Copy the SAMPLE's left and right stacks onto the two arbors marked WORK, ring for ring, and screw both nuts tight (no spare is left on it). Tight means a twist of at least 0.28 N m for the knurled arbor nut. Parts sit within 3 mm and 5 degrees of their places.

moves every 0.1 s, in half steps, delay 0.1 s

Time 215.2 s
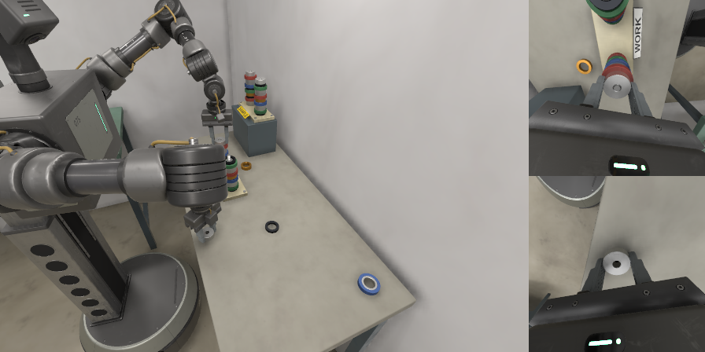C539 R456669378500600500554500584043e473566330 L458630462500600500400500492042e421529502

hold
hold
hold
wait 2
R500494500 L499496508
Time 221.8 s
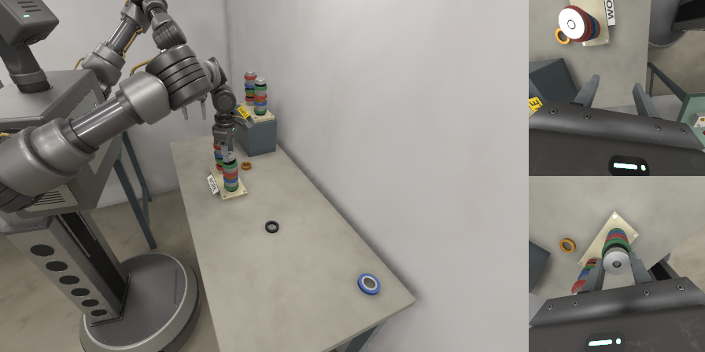C539 R470629434500600500465500406043e459542375 L433612477500600500400500494060e395517521

R502502498500622500500e502504498
R502502498500622500500e500500498
R502502498500622500500e498496500
R502502498500620498500e500500500
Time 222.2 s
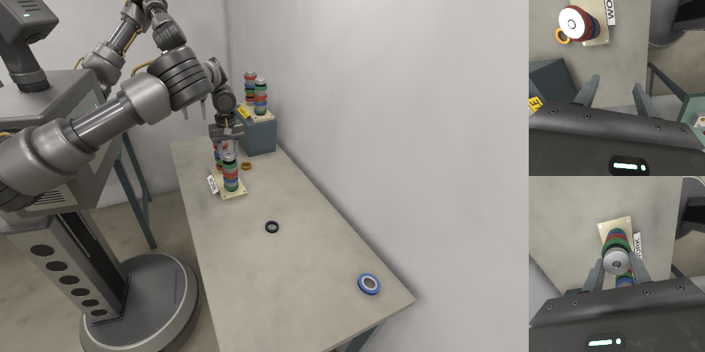C539 R470629434500600500405500469043e459542375 L433612477500600500400500494060e395517521

R500502498500620500500e500500498
R500502498500620500500e502504498
R500502498500614500500
R500502498500592500510
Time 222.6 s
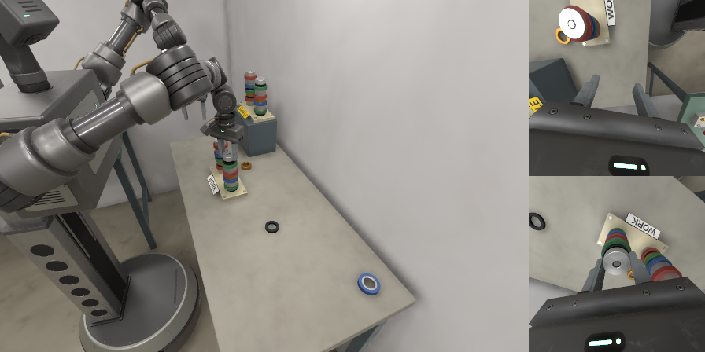C539 R470629434500600500416500554043e459542375 L433612477500600500400500494060e395518521

R500502498500520500500
R500502498500442500515e491484503
R500500500500396500500
R500498502500382500500
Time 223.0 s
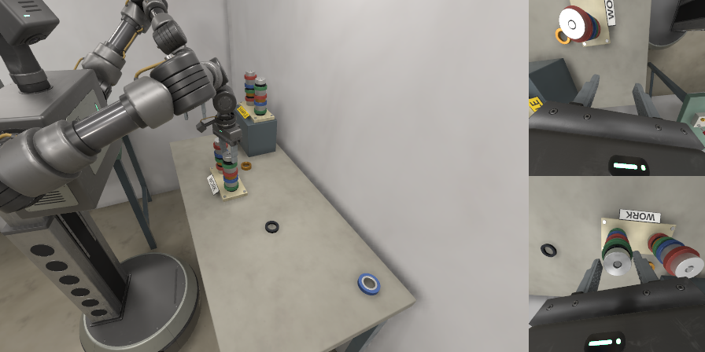C539 R470629434500600500420500561058e459542375 L433612477500600500400500494060e395518521

R498498500500380500500
R500500498500380500500e483470505
R500500498500380500500
R500500500500380500500
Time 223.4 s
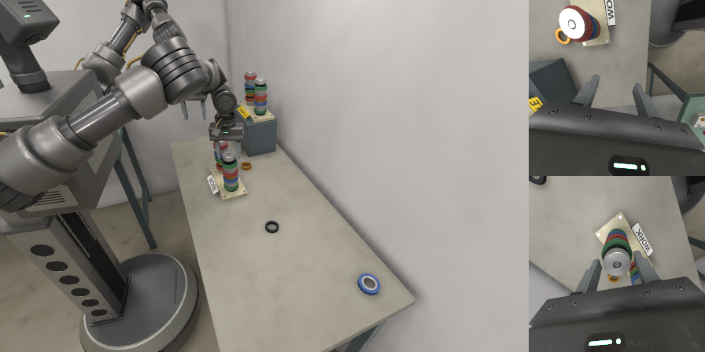C539 R470629434500600500401500487058e457538376 L433612477500600500400500494060e395517521

R498500502500380500500e480474509
R500498500500380500500
R500498500500380500500
R500500500500380500500e491490503
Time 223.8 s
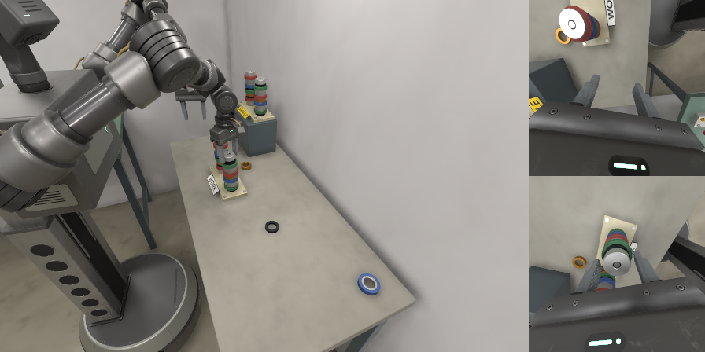C539 R470629434500600500458500409058e451531379 L433612477500600500400500494060e395517521

R500500500500380500500e500498498
R500500498500380500500e503502496
R500500500500380500500e500500498
R500500500500380500500e500500498
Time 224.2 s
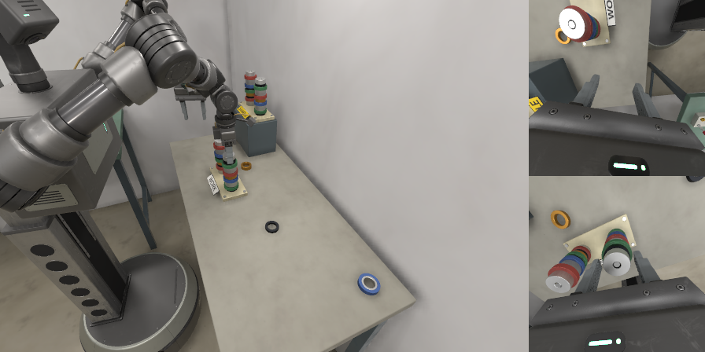C539 R470629434500600500545500411058e451531379 L433612477500600500400500494060e395518521

R500498500500380500500e500500498
R500500500500378500500e503502496
R500500500500380500500e502500498
R500500500500380500489e498498502
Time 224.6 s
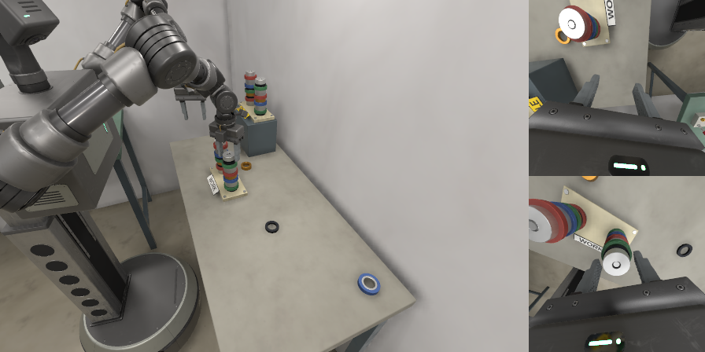C539 R470629434501600500598499479058e452531378 L433612477500600500400500494060e395517521

R500500500500386500500e500500500
R498500500500400500500
R500500500500440500500
R500500498500478500500
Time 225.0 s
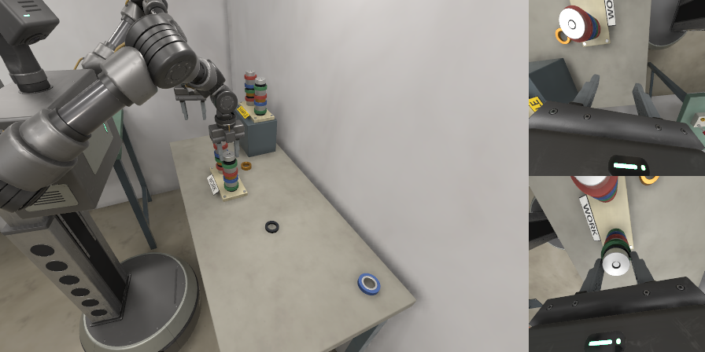C539 R470629434501600500584499554047e451530379 L433612477500600500400500494060e395517521

hold
hold
hold
hold
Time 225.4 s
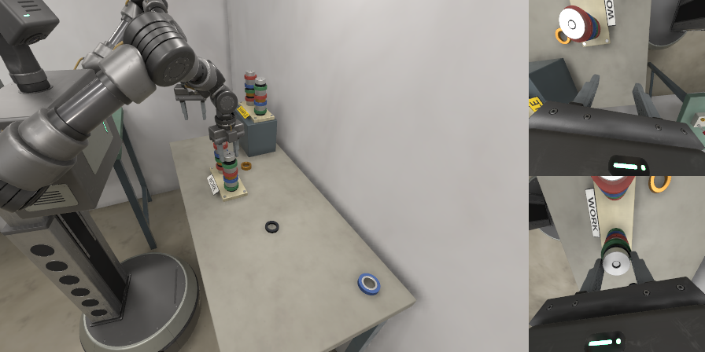C539 R470629434500600500582499557047e451530379 L433612477500600500400500494060e395517521

R498500500500542500492
R500500500500586500500
R500500500500610500500
R500500500500618500500
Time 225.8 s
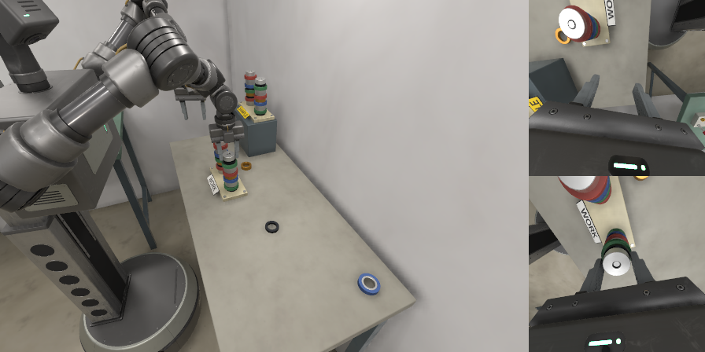C539 R470629434500600500600500509043e453533377 L433612477500600500400500494060e395517521

R502500500500620500500
R502500500500620500500
R502500500500622500500
R502500500502620500500
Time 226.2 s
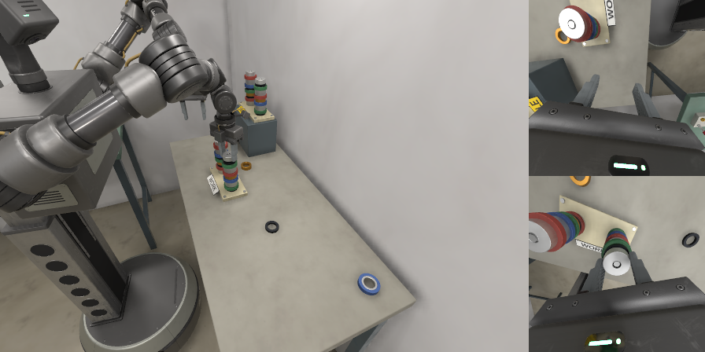C539 R470629434500600499569500428043e458539376 L433612477500600500400500494060e395517521

R502500500502620498500e513522494
R502500500500622500500e504508499
R502500500500622500500e500500500
R502500500500620500500e500500500
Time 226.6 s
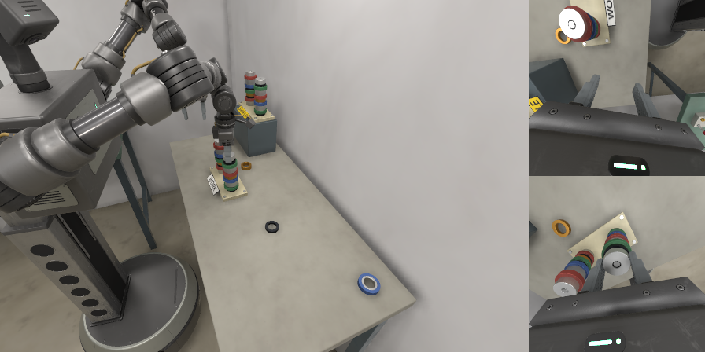C539 R470629434500600500487500401043e459542375 L433612477500600500400500494060e395517521

R502500498500620500500e500500500
R502500498500622500500e500500500
R502500498500622498500e500500500
R502500498500620498500e498496502
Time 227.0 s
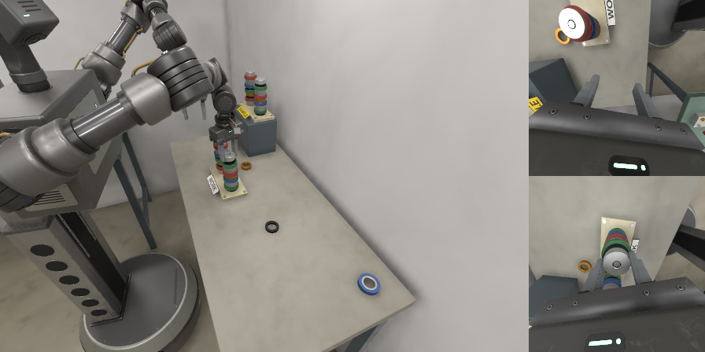C539 R470629434500600500414500448043e459542375 L433612477500600500400500494060e395517521

R502500498500622500500e500500502
R502500498500620500500e498498502
R500500498500620500500e500500500
R500500498500620500500e500500500
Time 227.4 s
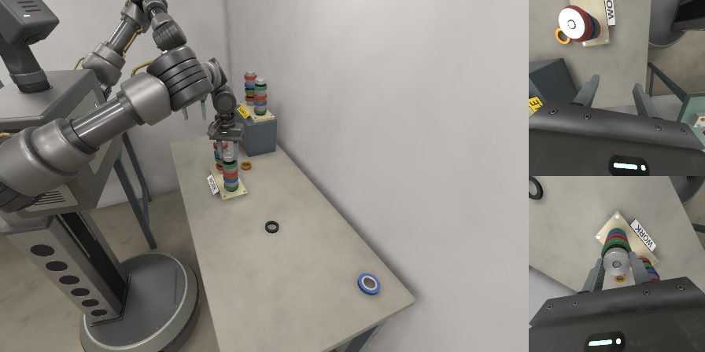C539 R470629434500600500403500524043e459542375 L433612477500600500400500494060e395517521

R500500498500612500500
R500500498500592500510e506512499
R500500498500518500500
R500500500500440500515
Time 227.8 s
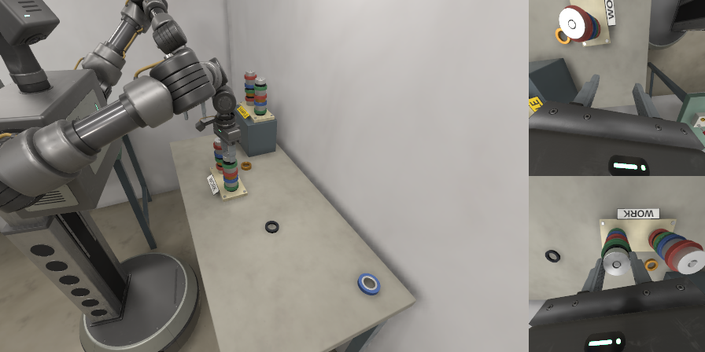C539 R470629434500600500443500582043e460544375 L433612477500600500400500494060e395517521

R500500500500396500500
R500500500500382500500e485472505
R500500500500380500500
R498498500500380500500
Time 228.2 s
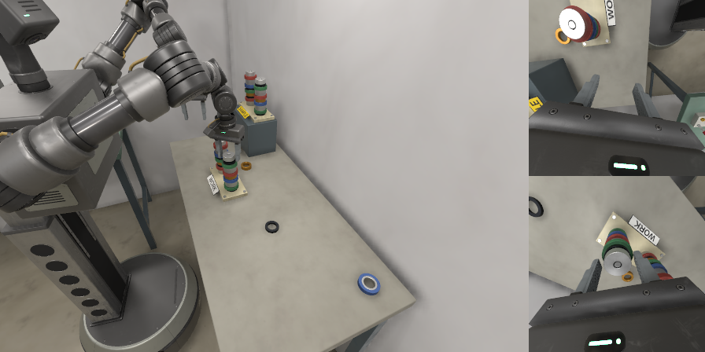C539 R470630434500600500402500520058e458540376 L433612477500600500400500494060e395517521

R498498500500380500500e480472509
R500500500500380500500
R500500500500380500500
R500500500500380500500
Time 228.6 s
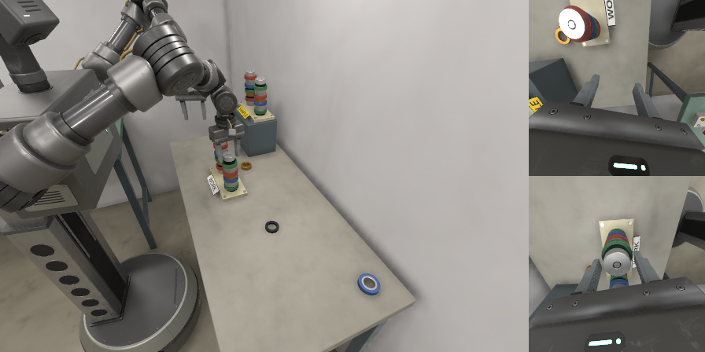C539 R470630434500600500431500428058e453533378 L433612477500600500400500494060e395517521

R500498500500380500500
R500500498500380500500e496494501
R500500500500380500500e502502498
R500500500500380500500e500500500
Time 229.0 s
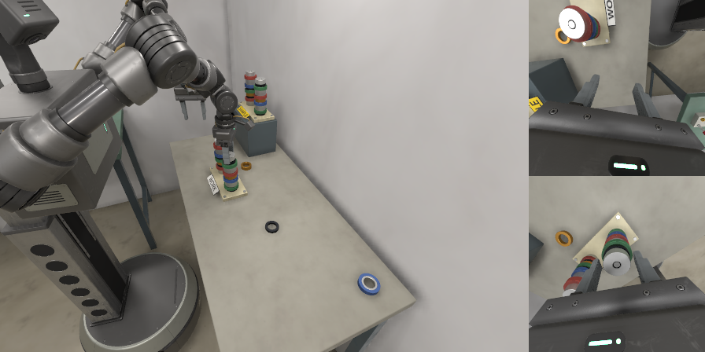C539 R470630434500600500502500400058e451531379 L433612477500600500400500494060e395517521

R500498500500380500500e498498500
R500500500500378500500e500500498
R500500500500378500500e502502498
R500500500500380500500e500500498
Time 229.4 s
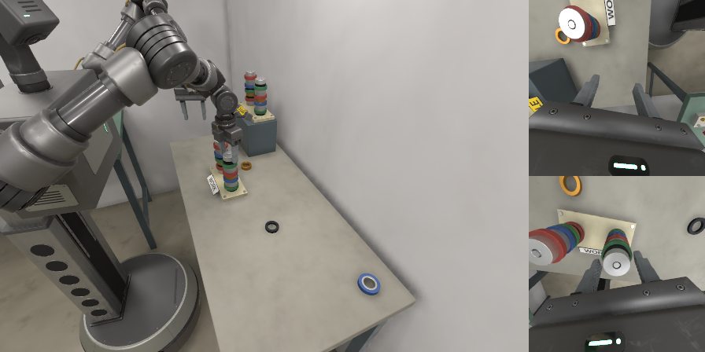C539 R470629434500600500586500449058e451531379 L433612477500600500400500494060e395517521

R500500500500380500500e500500498
R500500498500380500500e502500498
R498500500500378500500e500498500
R498500500500380500500e498498500
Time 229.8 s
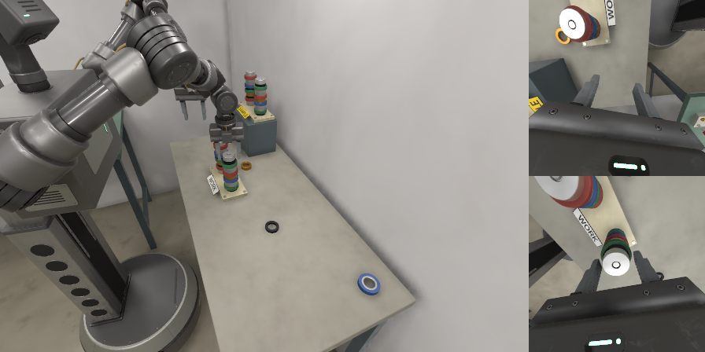C539 R470630434500600500594500535058e452531378 L433612477500600500400500494060e395517521

R500500500500378500500e500502500
R500498500500380500489
R500498500500388500500
R500500498500402500500
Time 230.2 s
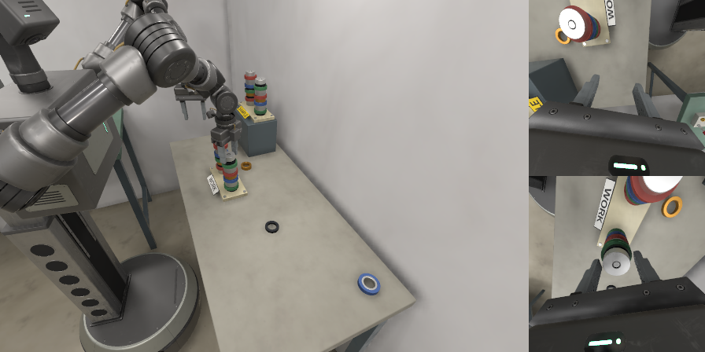C539 R470629434500600500533500594046e450529379 L433612477500600500400500494060e395517521

R500500500500440500500
hold
hold
R500500498500500500500
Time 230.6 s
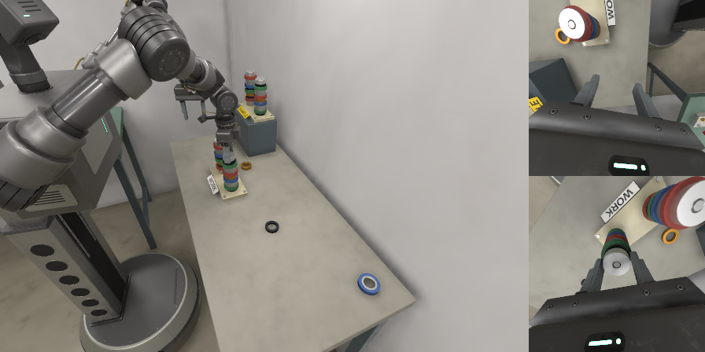C539 R470630434500600500507500600047e448528380 L433612477500600500400500494060e395517521

hold
hold
hold
R500500500500542500492
R500500500500586500500
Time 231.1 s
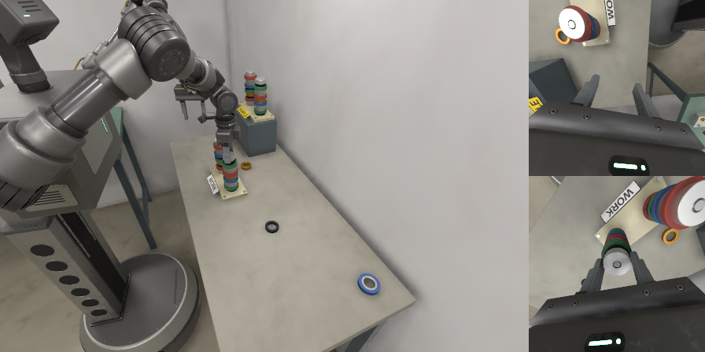C539 R470629434500600500518500598047e449528380 L433612477500600500400500494060e395517521

R500500500500610500500
R500500500500616500500
R500500500500622500500
R500500500500620500500
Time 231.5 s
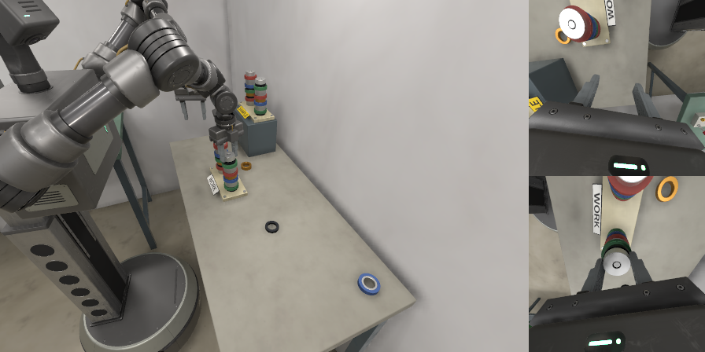C539 R470630434500600500586500551044e454534377 L433612477500600500400500494060e395517521

R500500500500620500500
R500500500500620500500
R502500500500620500500
R502500500502620500500
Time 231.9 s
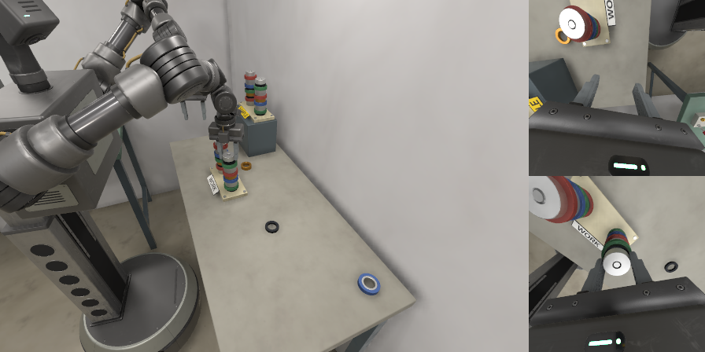C539 R470630434500600500597500476044e457538376 L433612477500600500400500494060e395517521

R502500500502622500500e511518494
R502500500500622500500e505508497
R502500500500622500500e500500500
R502500500500620500500e502502498
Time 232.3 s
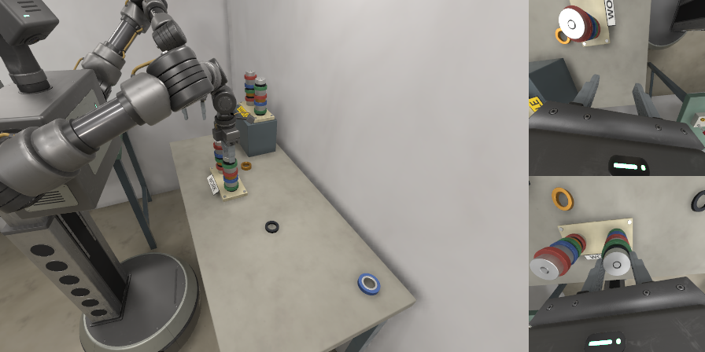C539 R470630434500600500531500405044e459542375 L433612477500600500400500494060e395517521

R502500500500620500500e500500498
R502500500500622498500e500500498
R502500500500622498500e500500500
R502500498500622500500e500498500
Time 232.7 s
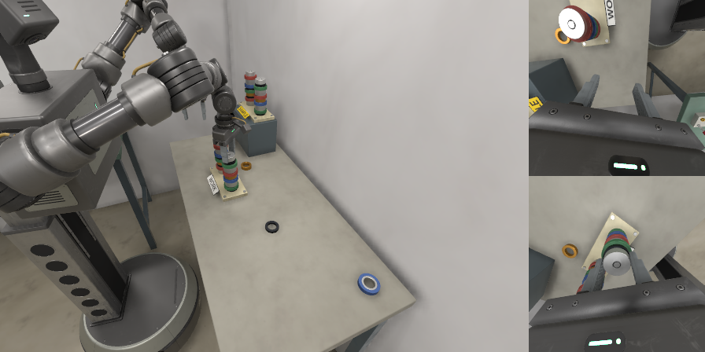C539 R470630434500600500445500416044e460543375 L433612477500600500400500494060e395517521

R502500498500620500500e498498500
R502500498500620500500e498496500
R502500500500620500500e498498500
R502500500500620500500e500500500
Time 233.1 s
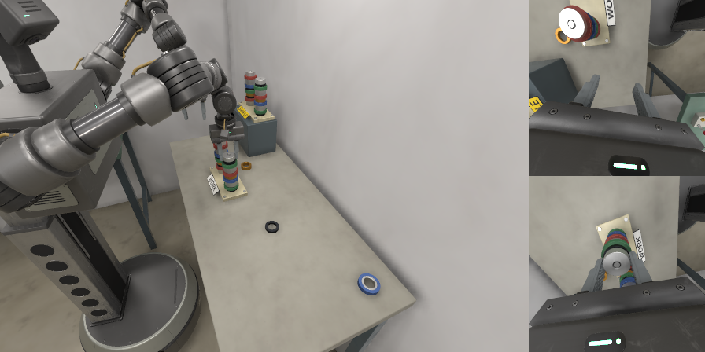C539 R470630434500600500402500479043e459543375 L433612477500600500400500494060e395518521

R502500500500614500500e500500500
R502500500500594500510e500498500
R500500500500518500500
R500500500500440500515
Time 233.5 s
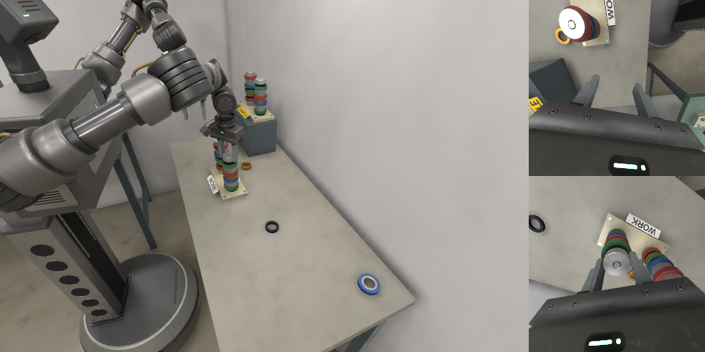C539 R470630434500600500413500549047e459543375 L433612477500600500400500494060e395517521

R500500500500396500500e485474505
R500498500500384500500
R498498498500380500500
R498500498500378500500e481470507
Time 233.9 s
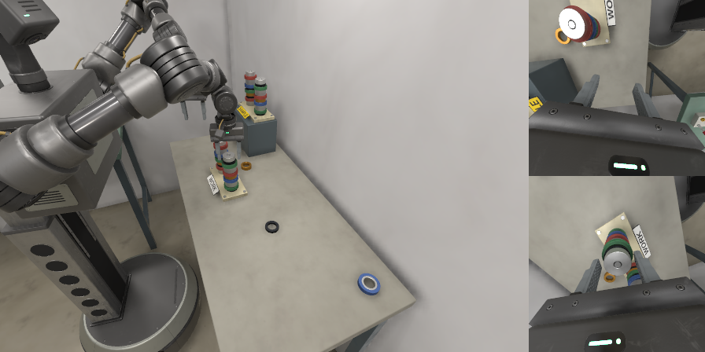C539 R470630434500600500403500476058e457538376 L433612477500600500400500494060e395517521

R500500500500380500500
R500500500500380500500
R500500500500378500500
R500498500500380500500e491490503
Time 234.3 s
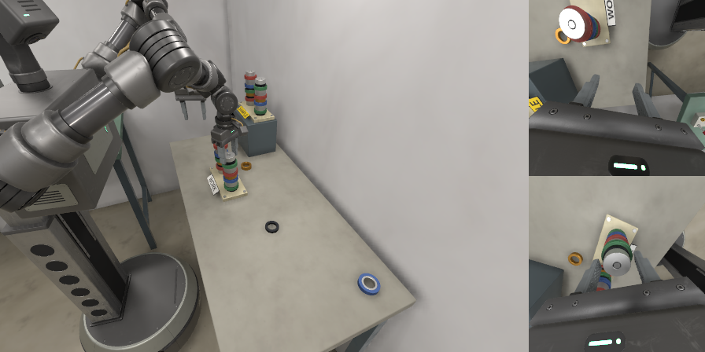C539 R470630434500600500469500405058e452531379 L433612477500600500400500494060e395517521

R498498500500380500500e498498500
R500500500500380500500e503502496
R500500500500380500500e500500498
R500500500500380500500e498498500
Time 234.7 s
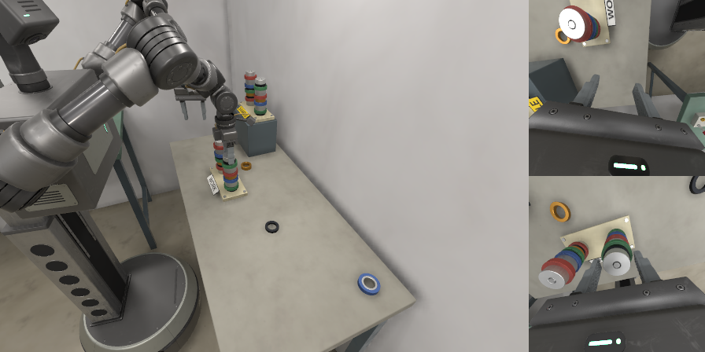C539 R470630434500600500555500416058e452531379 L433612477500600500400500494060e395517521

R500500500500380500500e498498498
R500500500500380500500e500500498
R500500500500380500500e502502498
R500500500500378500500e502500498
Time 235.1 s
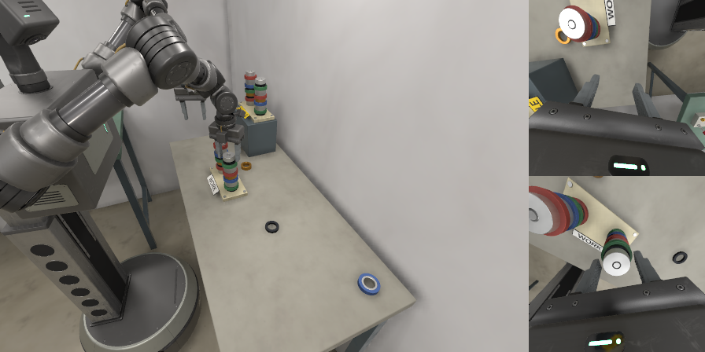C539 R470630434501600500598499480058e451531379 L433612477500600500400500494060e395518521

R500500498500380500500e502500498
R500500498500380500500e500500498
R500500500500378500500e498500502
R500498500500380500489e500500502
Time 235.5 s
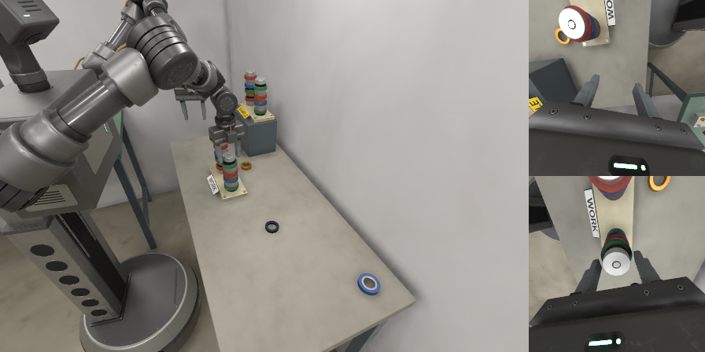C539 R470630434500600500569500572058e452531378 L433612477500600500400500494060e395518521

R500498500500388500500
R500500500500400500500
R498500500498438500500
hold
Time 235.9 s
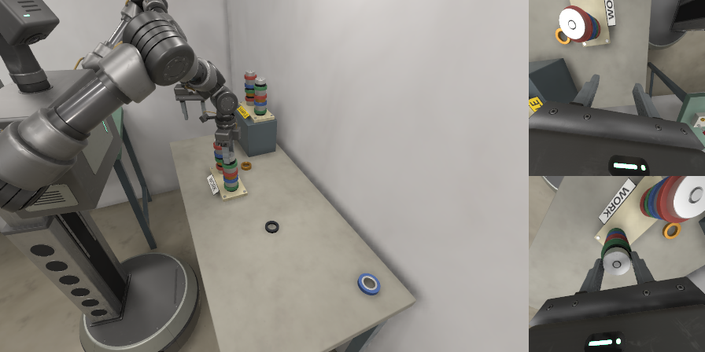C539 R470630434500600500508500600047e449529380 L433612477500600500400500494060e395517521

R500498500500498500500
hold
hold
R500500500
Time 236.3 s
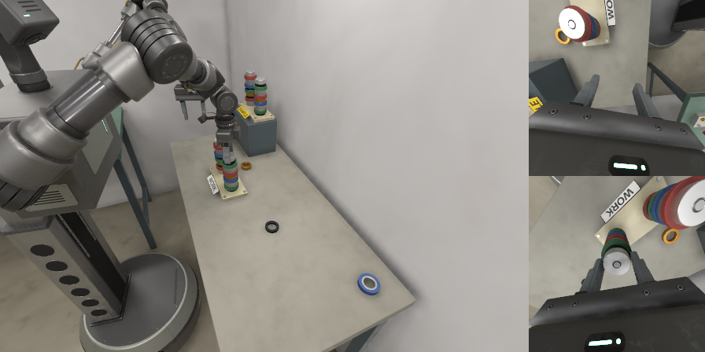C539 R470630434500600500507500600047e449529380 L433612477500600500400500494060e395517521

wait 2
R500500500500532500486
R500500500500568500500
R500500500500596500500
R500502498500612500500
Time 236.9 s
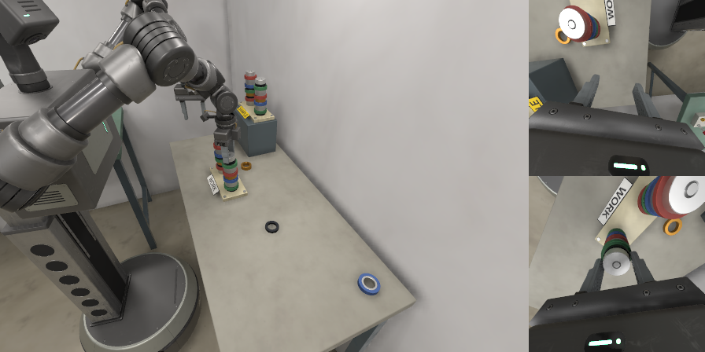C539 R470630434500600500539500592043e452532379 L433612477500600500400500494060e395517521

R500502500500620500500
R500502500502620500500
R500502500502622500500
R500502500500620500500
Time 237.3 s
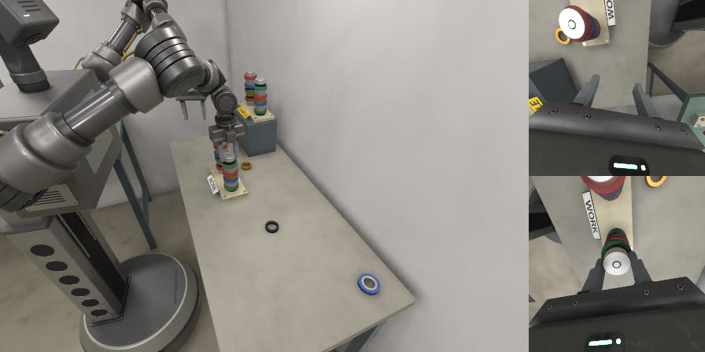C539 R470630434500600500592500538043e455536377 L433612477500600500400500494060e395517521

R502500500500620500500
R502500500500620500500
R502500500500620500500e506512499
R502500500500622500500e502504500
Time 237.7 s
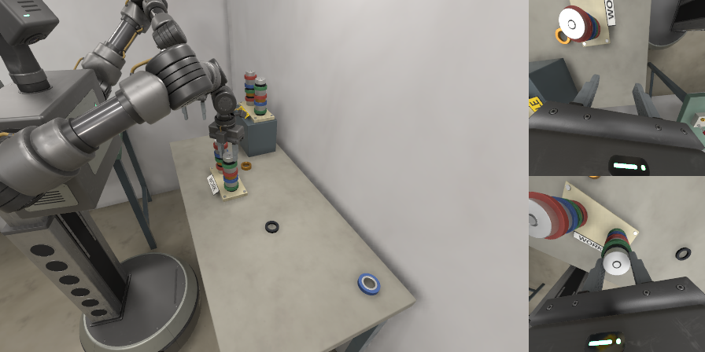C539 R470630434500600500588500453043e459542375 L433612477500600500400500494060e395517521

R502500500500620500500e500500502
R502500500500622500500e500500500
R502500500500620500500e500500500
R502500500500622498500e498498500
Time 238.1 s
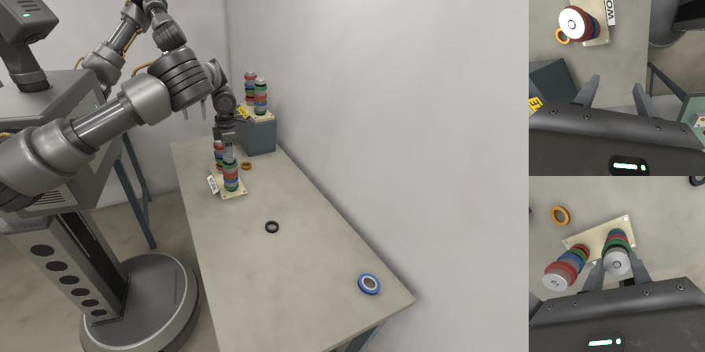C539 R470630434500600500507500400043e460543375 L433612477500600500400500494060e395517521

R502500498500622498500e500502500
R502500498500618500500e498496502
R502500498500598500500
R502500498500576500500e502504500
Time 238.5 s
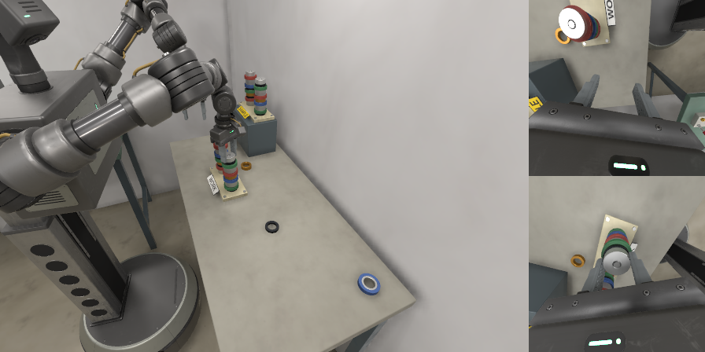C539 R470630434500600500428500431043e460543375 L433612477500600500400500494060e395517521

R502500498500566500500e498496502
R502500498500562500500
R502500498500548500500
R502500498500532500500
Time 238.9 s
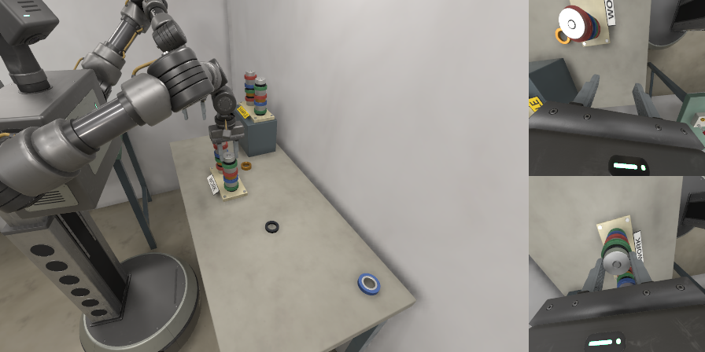C539 R470630434500600500406500467043e460543375 L433612477500600500400500494060e395517521

R500500498500498500500
hold
hold
R500500500
